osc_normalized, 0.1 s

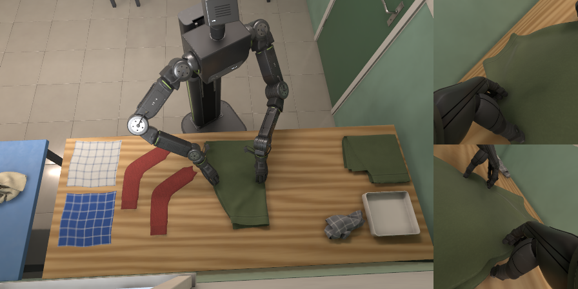R 464 -289 796, 9 2 -100, 97 22 9, 50, tips 13 11 106, 17 71 108, 3 77 105, -11 80 102, -23 78 91. L 581 -87 797, 3 -2 -100, -87 49 -4, 67, tips 12 0 106, 18 -78 106, 3 -80 105, -10 -80 102, -23 -80 90. Base. Camera 820 -487 2217, -32 20 -92, 53 85 0

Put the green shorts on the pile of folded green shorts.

[0.008, -0.001, -0.003, 0.000, 0.000, 0.000, 0.96, 0.004, 0.025, -0.027, -0.001, -0.042, -0.021, 0.000, -0.047, -0.009, 0.000, -0.024, 0.000, 0.004, -0.022, 0.012, 0.003, -0.001, -0.002, 0.000, 0.000, 0.000, 0.79, 0.004, -0.051, -0.023, -0.003, 0.030, -0.004, 0.000, 0.016, -0.004, 0.000, 0.000, 0.000, -0.001, 0.008, 0.002, -0.001, 0.000, 0.001]
